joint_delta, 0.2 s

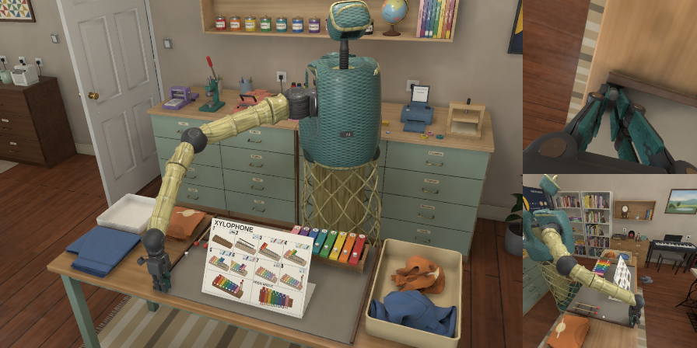R joints 80 64 66 57 104 61 -80, 716 -807 29, 0 0 -100, -95 33 0, 14. Torso joints 784. Base. Camera 2045 -274 1266, -87 -7 -48, -6 100 -5

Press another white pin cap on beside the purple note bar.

R500500500500501500499486 B500500500
